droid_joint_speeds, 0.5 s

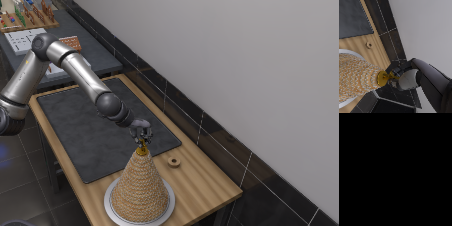R joints 143 10 -93 109 -95 51 72, 208 -599 303, -18 -28 -94, 85 -53 0, 3, tips 12 32 105, 21 48 105, 6 48 105, -9 36 47. Torso joints 773. Base. Camera -511 -902 1022, 77 23 -60, 35 -93 9

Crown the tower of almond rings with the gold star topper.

[0.00, 0.00, 0.00, 0.01, 0.01, 0.00, -0.01, 1.00, -0.002, -0.020, 0.008, 0.002, 0.008, 0.003, 0.001, 0.008, 0.006, 0.000, 0.000, 0.000, 0.000, 0.000, 0.000, 0.000]
